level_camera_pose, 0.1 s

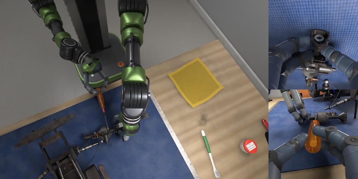R -107 666 248, 34 11 -94, -94 -2 -34, 8, tips 0 -15 145, 12 7 145, -12 13 145. L -20 694 104, -32 95 1, 31 12 -94, 10, tips 0 19 144, 12 -10 146, -12 -5 145. Camera 722, 6 93 36, 100 -6 0
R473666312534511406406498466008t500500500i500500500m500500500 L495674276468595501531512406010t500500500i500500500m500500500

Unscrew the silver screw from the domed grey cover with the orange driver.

R473666312533510406407522470000t500526487i500484492m500476487 L495674276468595502531512406000t500467482i500533478m500526484
